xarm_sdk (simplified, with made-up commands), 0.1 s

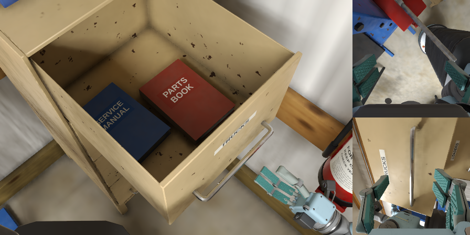R 300 -463 52, 56 76 34, 25 24 -94, 84. L 198 374 260, 0 0 -100, 0 -100 0, 120. Camera 18 -263 821, 49 2 -87, 0 -100 -3
right.set_servo_cartesian([299.9, -463.1, 52.4, -70.1, -3.0, -37.5])
right.set_gripper_position(596)
left.set_servo_cartesian([197.8, 374.2, 260.0, -180.0, 0.0, 0.0])
left.set_gripper_position(850)

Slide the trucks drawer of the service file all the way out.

finish()
